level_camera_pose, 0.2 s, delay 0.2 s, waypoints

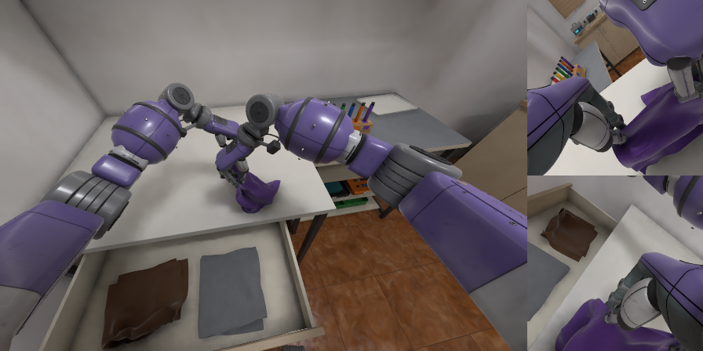R -76 394 323, 9 100 1, -98 9 -17, 0, tips 15 35 125, 21 50 125, 5 51 125, -13 48 122. L -100 394 450, 8 100 6, -98 9 -17, 0, tips 17 -40 124, 25 -51 126, 6 -48 125, -10 -43 56. Base. Head 0 49. Camera 1329, 0 75 66, 100 0 0
R481599331509600501402509483000t500500500i500500500m500500500r500500500 L475599362508600506402509483000t500500500i500500500m500500500r500500500 B500500500 E500500

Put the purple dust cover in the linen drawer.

R472607330511599502402511483000t507548471i497474485m500487493r501500499 L466607361510599506402511483000t506455471i493523487m497522485r500501500 E504500
